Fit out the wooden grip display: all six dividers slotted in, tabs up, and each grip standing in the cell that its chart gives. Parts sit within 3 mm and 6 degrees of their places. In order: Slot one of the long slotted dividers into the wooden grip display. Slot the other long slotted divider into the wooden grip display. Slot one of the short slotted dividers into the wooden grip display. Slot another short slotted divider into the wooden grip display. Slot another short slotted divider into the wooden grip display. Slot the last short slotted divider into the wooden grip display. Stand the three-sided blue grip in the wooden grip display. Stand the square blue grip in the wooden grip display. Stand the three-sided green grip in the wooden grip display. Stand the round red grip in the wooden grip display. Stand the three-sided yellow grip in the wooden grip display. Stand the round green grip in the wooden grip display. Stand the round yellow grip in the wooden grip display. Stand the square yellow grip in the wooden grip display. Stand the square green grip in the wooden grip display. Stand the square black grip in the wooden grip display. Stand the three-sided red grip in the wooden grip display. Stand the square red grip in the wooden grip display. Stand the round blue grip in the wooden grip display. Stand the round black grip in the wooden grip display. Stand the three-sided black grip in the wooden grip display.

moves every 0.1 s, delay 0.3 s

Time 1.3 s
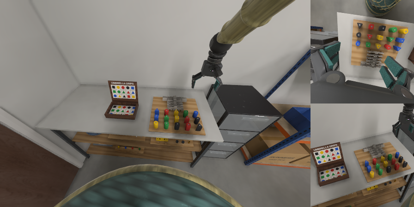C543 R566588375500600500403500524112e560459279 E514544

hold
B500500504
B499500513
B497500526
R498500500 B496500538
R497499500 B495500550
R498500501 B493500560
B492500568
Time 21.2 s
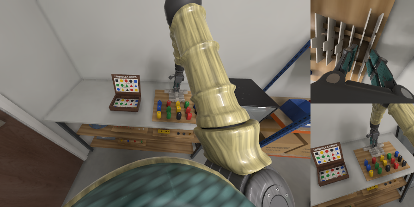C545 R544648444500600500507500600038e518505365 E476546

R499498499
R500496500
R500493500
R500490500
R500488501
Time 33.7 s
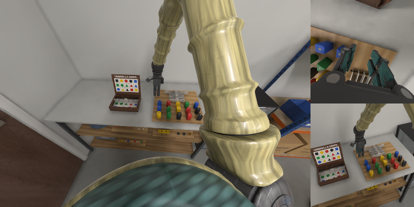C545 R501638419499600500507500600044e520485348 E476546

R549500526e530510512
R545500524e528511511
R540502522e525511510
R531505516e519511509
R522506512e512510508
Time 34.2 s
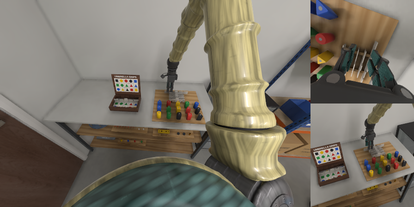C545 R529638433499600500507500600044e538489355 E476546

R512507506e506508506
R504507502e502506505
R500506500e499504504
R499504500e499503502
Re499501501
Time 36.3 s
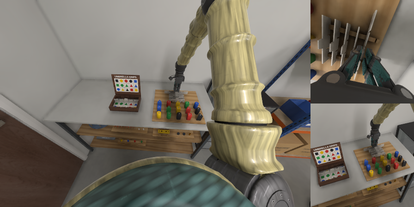C545 R544648441500600500508500600013e546499363 E476546

hold
R500499500500499500487
R500499500
R500499500500500500500
hold
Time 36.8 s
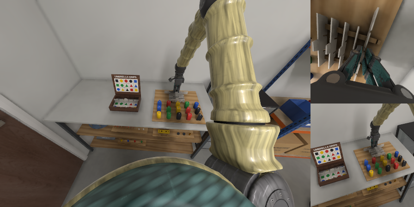C545 R544651441500600500508500600013e546501365 E476546

hold
hold
R500497499
R499494499
R499487499
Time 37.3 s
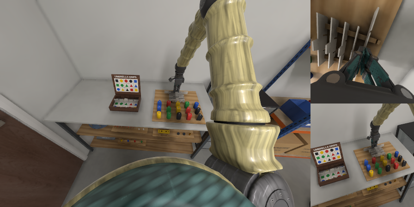C545 R544651441500600500507500600002e546501365 E476546

R498480499e504488491
R493472495
R485467490
R472470483
R462477477
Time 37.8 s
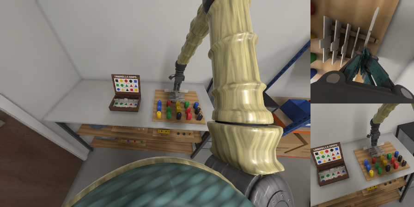C545 R544645441500600500507500600002e547497362 E476546

R456486473
R454492472
R453497472e473489486
R452499473
R452500473
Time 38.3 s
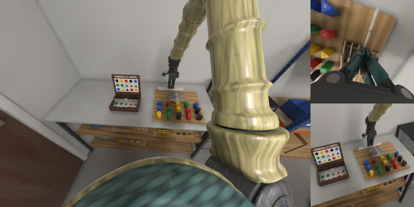C545 R526633430501600500507500600002e536485352 E476546

R451500475
R449499477
R449499479e471498487
R449500480
R448500483
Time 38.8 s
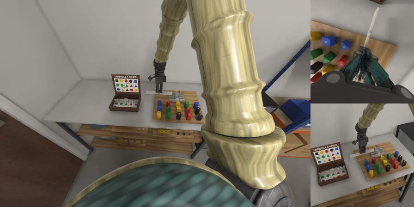C545 R501633416501600500507500600002e519481344 E476546

R447500485
R446500487
R446499490
R446499492e472508492
R446500493
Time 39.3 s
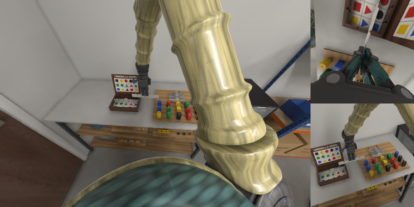C545 R473633406501600500507500600002e501481336 E476546

R447501494
R451504494
R457507495
R469512497e489513505
R480515498e500511513
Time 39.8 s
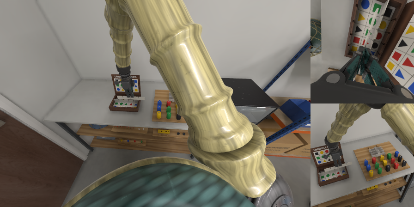C545 R444633402501600500507500600002e483486331 E476546

R491513499
R497510499
R499506499
R500503500
hold
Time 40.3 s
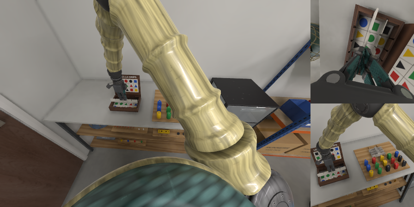C545 R432640400501600500507500600002e476493332 E476546

hold
R500500500
hold
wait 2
R500503500
R500507500
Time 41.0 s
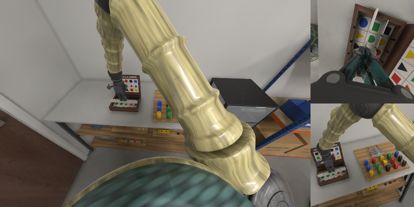C545 R432641401501600500507500600002e476494333 E476546

R500510500
R500511500
R500511499
R500511499
R500511499
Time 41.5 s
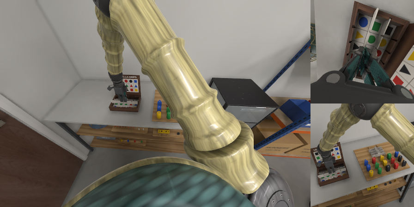C545 R432644401501600500507500600002e475496334 E476546

R500511500
R500509500
R500506500
R500503499
hold
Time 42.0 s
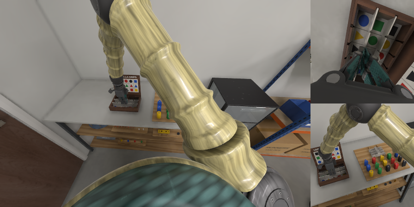C545 R432650401501600500507500600002e473499337 E476546

hold
R500503500500500500510
R500503500500500500507
hold
hold
R500499499
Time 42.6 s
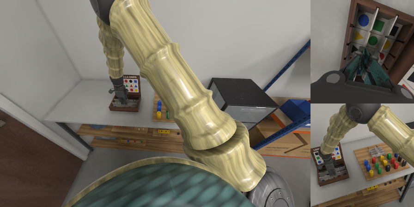C545 R432651401501600500507500600003e473500337 E476546

hold
hold
hold
R500498500
R500494500
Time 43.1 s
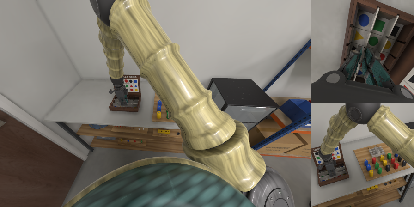C545 R432652401501600500507500600013e473501337 E476546

R500488500
R502483500
R509478502
R518476505500500500531e521482499
R531480509e528483505
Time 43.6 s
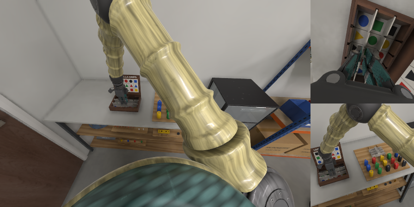C545 R432648401501600500507500600013e473499336 E476546

R543487512e531485508
R549493514e532488511
R551496514e532490512
R551498514
R552499514500500500500
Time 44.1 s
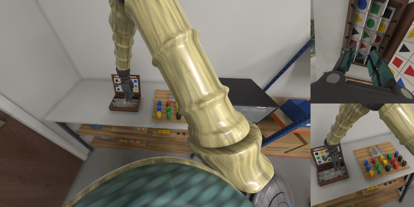C545 R447638405500600500507500600044e484490336 E476546

R552500514
R553500515
R552500515
R552501514e535498512
R552500514e537499512
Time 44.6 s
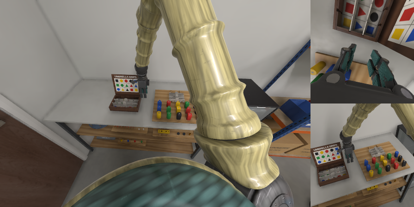C545 R475638413500600500507500600044e502486343 E476546

R553500514
R552500514
R552500514
R551499514
R552499514e536504507
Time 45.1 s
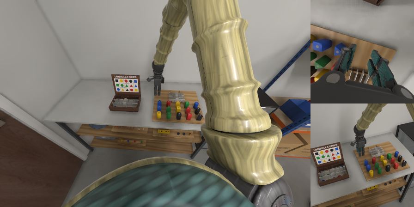C545 R503638421500600500507500600044e522485349 E476546

R552500514e537505507
R550500514e534506506
R546501513e530506505
R541502511
R532504508
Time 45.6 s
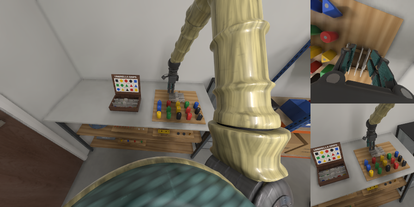C545 R531638428500600500507500600044e541487353 E476546

R522506506
R511508503
R504508501
R501505500
R500503499
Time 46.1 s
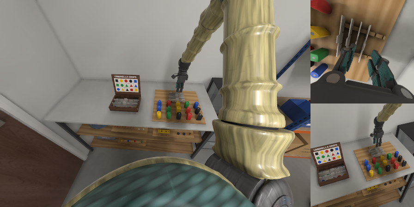C545 R548640433500600500507500600044e554490356 E476546

hold
R499500500
hold
hold
hold
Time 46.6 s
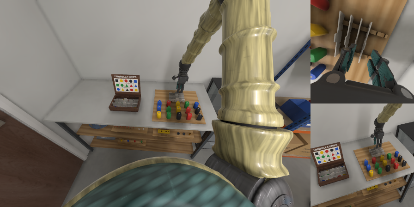C545 R549643433500600500507500600044e554492357 E476546

R499500499500500500469
R499502500
R499504500
R499505500
R499505500
R500506500
R500509499
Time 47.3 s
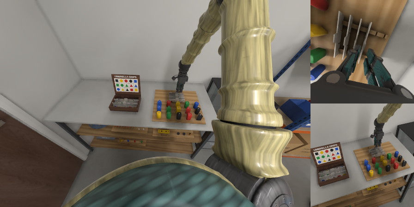C545 R549643434500600500507500600014e554493358 E476546

R500512499
R500512500
R500510500
R499506499
hold
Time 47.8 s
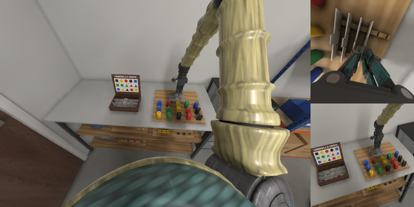C545 R549648434500600500507500600013e554495360 E476546

hold
R500499500500500500487
hold
hold
hold
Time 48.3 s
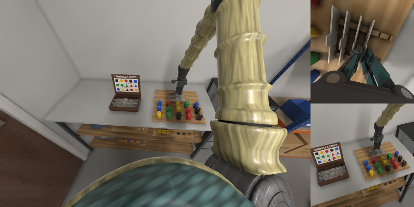C545 R549651434500600500507500600013e553497362 E476546

hold
hold
R500497500
R500494500
R499486499e503492494
R498479498500499500500e503487490
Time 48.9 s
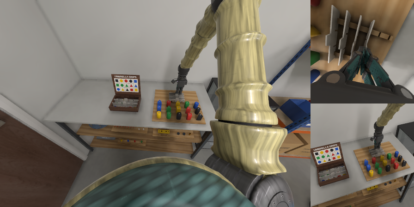C545 R549651434500600500507500600002e553497362 E476546

R492471495500495500500e500482485
R483467491500491500500e497478482
R469470485499487499500e491478481
R459478480499484499500
R453487477500482500500
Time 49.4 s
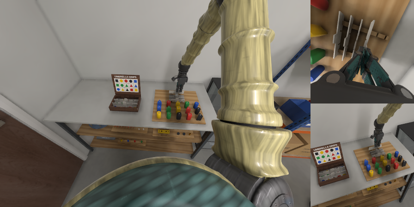C545 R547643433500600500504500600002e554492357 E476546

R450493476500482501500
R449497476499482501500
R448499477499482500500e482495495
R447500479500482500500
R447500481500482501500
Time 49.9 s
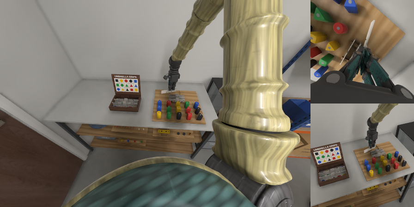C545 R526632423500600500475500597002e546482349 E476546

R446500484500481501500
R445500486499481501500
R445500489499482500500e480505503
R445499493500482500500
R445499495500482501500
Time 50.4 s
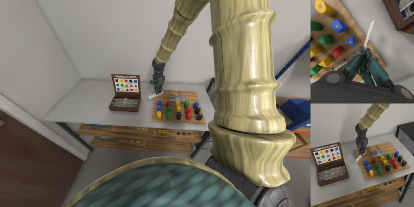C545 R498632412500600500443500582002e533480346 E476546

R444500497500482501500
R444499500500482501500
R444500502500482501500e479516510
R444500505500482501500e480519511
R445500506500482501500e478520511
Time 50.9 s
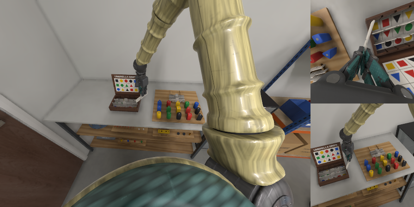C545 R469632408501600500419501559002e520484348 E476546

R445500506500482500500e476521510
R446500505501482500500e476522509
R450503504501484501500e476523508
R456505504500486501500
R466509504500491501500
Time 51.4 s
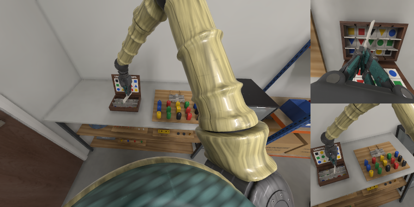C545 R439632410501600499404501528002e507495353 E476546

R477512503500496501500
R488511501
R496509500501499500500
R500506500
R500504499500500500500
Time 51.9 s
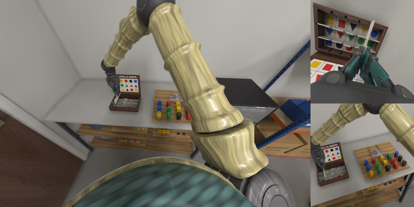C545 R418636412500600499400500507002e496506357 E476546

R500502500
hold
hold
hold
hold
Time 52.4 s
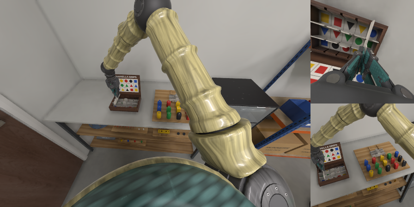C545 R417639412500600499400500507002e494508357 E476546

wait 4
R500503499
R499507499
R499510499
R500510500
R500510500
R500511500
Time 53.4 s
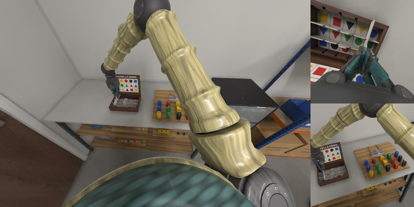C545 R416641412500600499400500507002e494509358 E476546

R500511500
R500511500
R500511499
R500511499
R500509500
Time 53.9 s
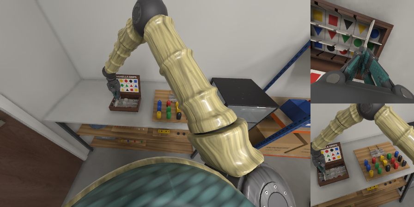C545 R416647412500600499400500507002e492512359 E476546

R500506500e502505504
R500503500e503503503
hold
hold
R500502500500500500510
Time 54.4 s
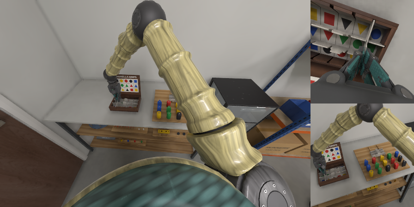C545 R416651412500600499400500507002e491515360 E476546

R500502500500500500507
hold
hold
hold
hold
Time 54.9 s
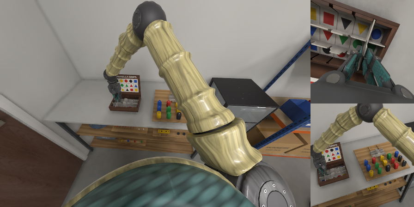C545 R416652412500600499400500507013e491516360 E476546

hold
R500498499
R500495499
R500488500
R501482500
R509476499500504500500
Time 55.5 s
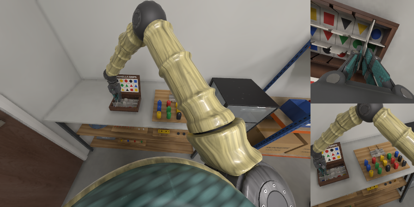C545 R416651412500600499400500507013e491515360 E476546

R520475498500508500531
R534479497500512500500
R544486495500515500500
R550492494500517500500e528474493
R553495494499518500500
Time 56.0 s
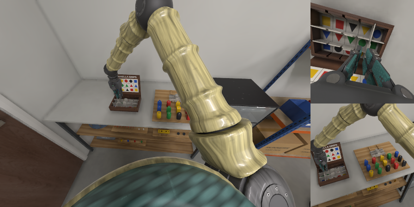C545 R422641412500600500401500515021e495507358 E476546

R554498495499519500500
R554500495500519499500
R554500495500518499500
R554499496500518499500
R555500498499519500500e525487495
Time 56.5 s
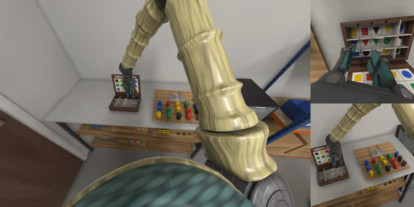C545 R450638409499600500411499546044e509494353 E476546

R555500499499519500500e526489496
R555500502500519499500e524490496
R554499504500518499500
R554500506500518499500
R554500508500519499500
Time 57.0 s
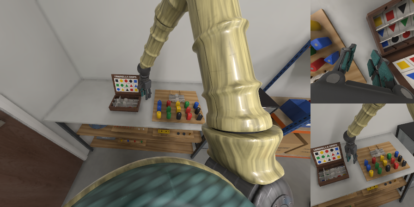C545 R479638408499600500432500574044e522485349 E476546

R553500511500519499500
R552500513500518499500e524500502
R552500516500518499500
R552500518500519500500
R551499519500519500500
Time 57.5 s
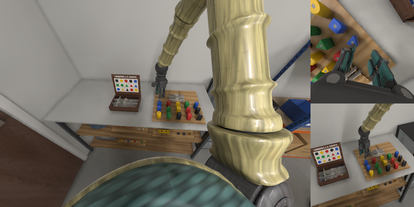C545 R508638412499600500462500592044e534482348 E476546

R549499518500518499500
R545500517500516499500e517506505
R540502515500513499500e518507506
R532505512501509499500
R522507508501505499500
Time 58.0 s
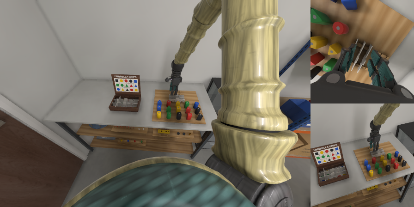C545 R536638422499600500495500600044e547484351 E476546

R511508504
R504508501
R501506499500500500500
R500503500
R499501500
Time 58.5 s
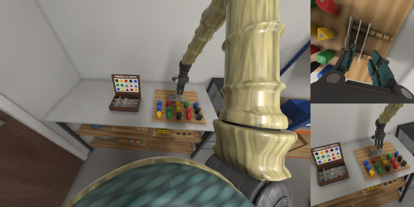C545 R548641427500600500507500600044e554488354 E476546

hold
hold
hold
R500501499500500500469
R500502499
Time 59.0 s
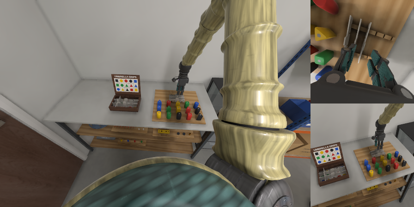C545 R548643427500600500507500600044e554489355 E476546

R500504499
R499505499
R499506499
R500506500
R500509500
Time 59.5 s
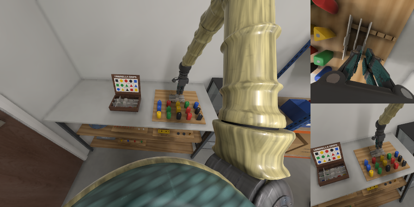C545 R548644427500600500507500600013e554489355 E476546

R500512499
R499512499
R499510500
hold
R500501500
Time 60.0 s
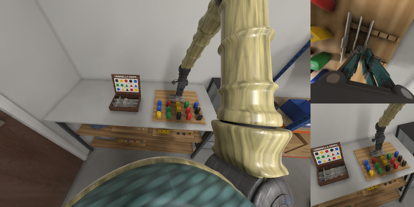C545 R548649426500600500507500600013e554492358 E476546

R500499500500500500487
hold
hold
hold
hold
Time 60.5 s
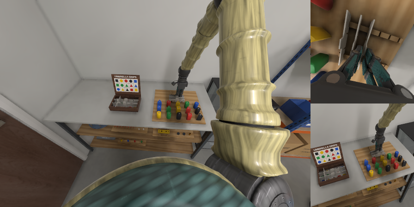C545 R548651427500600500507500600008e553494359 E476546

hold
R499497499
R499494499
R499486499
R498478499500498500500e503487489
R491470496500494500500e502481484
R481466493500489500500e498478481
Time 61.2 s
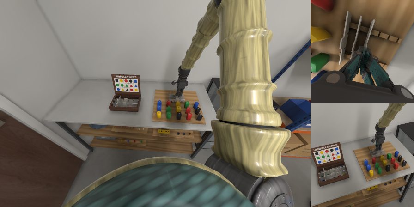C545 R548649426500600500507500600002e553493359 E476546

R467471488500485499500e491480482
R456479484500482499500e486484485
R451488482499480500500
R449493482499480501500
R449497482500481501500
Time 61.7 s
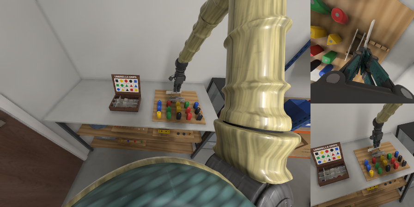C545 R538635423500600500489500599002e552484350 E476546

R448499483500481500500
R446500484500480500500e481500499
R446500486500480501500
R447500489499480501500
R446499491499480501500
